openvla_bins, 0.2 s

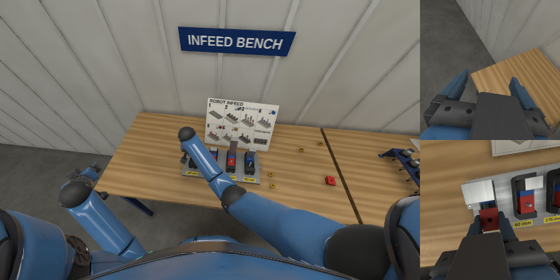R -92 74 857, 3 42 91, 99 9 -8, 38. L -517 137 632, -56 -9 82, 68 -61 40, 94. Base. Camera 851, 0 -61 -80

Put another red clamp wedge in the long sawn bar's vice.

125 130 135 128 129 129 3 128 128 128 128 128 128 255 128 128 128
